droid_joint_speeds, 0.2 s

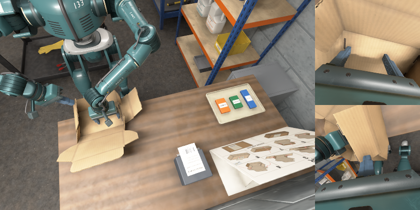R joints 94 48 -94 110 -72 62 -114, 425 -85 977, -1 50 -86, -14 -86 -50, 0. L joints 94 15 -111 81 97 -71 66, 494 41 865, 1 0 -100, 3 -100 0, 88. Torso joints 378. Base. Camera 849 170 1623, -43 15 -89, 28 96 2

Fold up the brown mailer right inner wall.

[0.15, -0.25, -0.23, -0.05, 0.00, -0.20, 0.15, 1.00, 0.04, 0.01, 0.02, 0.02, 0.03, -0.04, 0.00, 0.20, -0.023, 0.000, 0.000, 0.00]
